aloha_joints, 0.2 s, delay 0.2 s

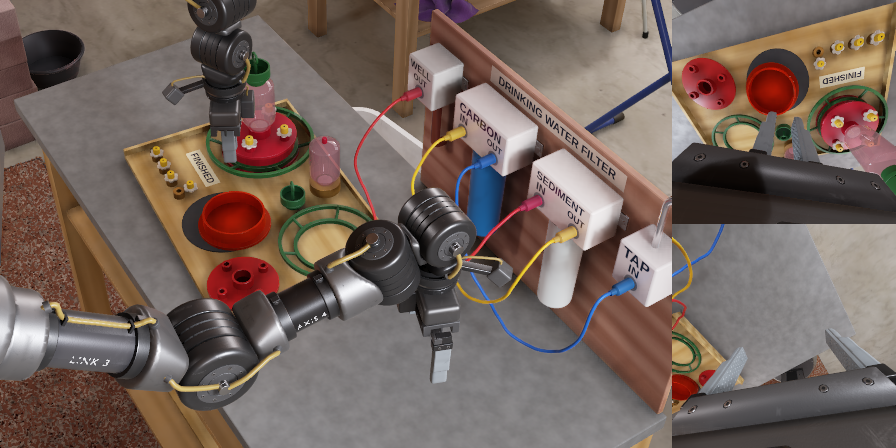R joints 46 -12 -11 62 -2 -108 18, 646 -89 238, 0 0 -100, 0 -100 0, 110. L joints 88 56 -124 101 -55 -8 124, 441 430 164, 0 0 -100, 17 99 0, 23. Torso joints 899. Camera 354 -1004 1388, 13 70 -70, 98 -18 0
[1.529, 0.974, -2.169, 1.769, -0.955, -0.139, 2.161, 0.21, 0.798, -0.212, -0.185, 1.074, -0.040, -1.894, 0.318, 1.00, 0.899]

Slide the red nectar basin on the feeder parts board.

[1.335, 0.925, -2.128, 1.552, -0.824, -0.133, 1.940, 0.21, 0.796, -0.211, -0.184, 1.073, -0.040, -1.891, 0.317, 1.00, 0.901]
